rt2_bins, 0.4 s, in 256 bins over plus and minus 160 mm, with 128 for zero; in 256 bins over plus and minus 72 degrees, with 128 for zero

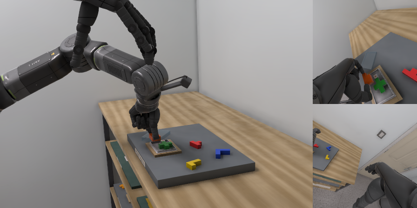R 508 -238 339, 0 0 -100, 100 0 0, 96, tips 15 -12 123, 21 106 124, 4 106 125, -13 107 122, -28 104 102. L 567 165 58, 3 1 -100, 23 -97 0, 21, tips 17 -22 107, 17 -70 108, 6 -45 63, -11 -42 56, -22 -41 51. Camera 562 -812 401, 2 97 -24, 100 -4 -6

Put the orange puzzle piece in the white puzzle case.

0 128 128 128 128 128 128 0 128 128 128 128 128 128 128 128 128 128 128 128 128 128 128 129 127 121 128 128 129 240 128 128 128 128 128 128 128 128 128 128 128 128 128 128 128
